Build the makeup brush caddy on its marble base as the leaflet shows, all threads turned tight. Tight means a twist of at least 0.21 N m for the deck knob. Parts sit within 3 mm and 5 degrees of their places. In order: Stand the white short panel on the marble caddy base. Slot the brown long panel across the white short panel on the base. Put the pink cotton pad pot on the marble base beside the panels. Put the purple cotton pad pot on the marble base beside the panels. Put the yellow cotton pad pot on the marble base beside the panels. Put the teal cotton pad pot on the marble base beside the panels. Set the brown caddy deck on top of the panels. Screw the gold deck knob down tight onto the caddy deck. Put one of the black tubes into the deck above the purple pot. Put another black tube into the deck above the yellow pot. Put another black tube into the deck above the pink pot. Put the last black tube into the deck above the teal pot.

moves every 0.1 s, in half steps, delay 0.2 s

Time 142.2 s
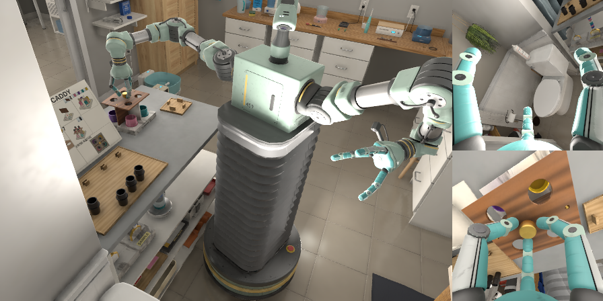C538 R389683582500600500591500541034t500475646i521512647m478513647e449617618 L595641416407521468475529592142t500582647i571459647m429459647e620571410

R502496501499340502500
R502496501499340502500
R504498502499338502500
R504498502502338501500e499490497
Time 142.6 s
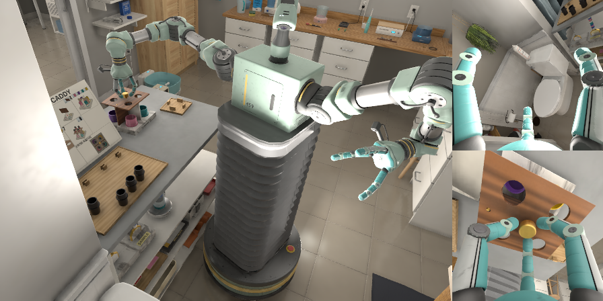C538 R389682582500600499526501597034t500475646i521512647m478513647e449616618 L595641416407521468475529592142t500582647i571459647m429459647e621571409

R502496501500338500500
R502496501500340500500
R502496501499340502500
R502498501499338502500e499490497
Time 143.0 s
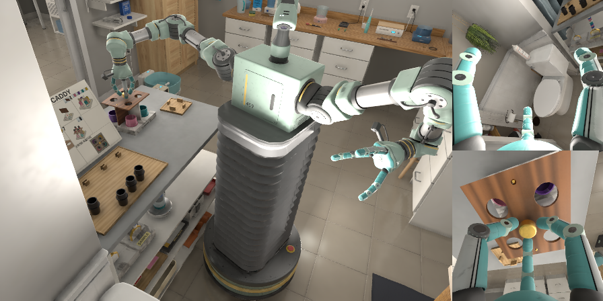C538 R389682582500600500433500574034t500475646i521512647m478513647e449614617 L595641416407521468475529592142t500582647i571459647m429459647e621571410

R503498499499346502500
R503498499500388500500
R502496501500436500500
R502496501
